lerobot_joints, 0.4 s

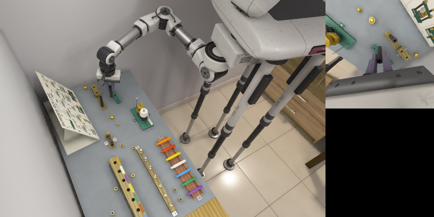R joints 70 102 -96 105 -80 81 -40, 710 -150 132, 0 0 -100, 96 -28 0, 15. Torso joints 578. Base. Camera 761 652 1056, -25 -54 -81, -95 29 10
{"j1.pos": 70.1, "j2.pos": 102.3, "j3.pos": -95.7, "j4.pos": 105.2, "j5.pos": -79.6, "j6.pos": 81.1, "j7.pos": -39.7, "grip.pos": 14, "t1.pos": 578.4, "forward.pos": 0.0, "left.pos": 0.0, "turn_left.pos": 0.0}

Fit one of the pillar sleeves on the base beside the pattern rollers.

{"j1.pos": 78.0, "j2.pos": 106.6, "j3.pos": -87.5, "j4.pos": 121.0, "j5.pos": -74.2, "j6.pos": 83.5, "j7.pos": -31.0, "grip.pos": 0, "t1.pos": 579.3, "forward.pos": 0.0, "left.pos": 0.0, "turn_left.pos": 0.0}
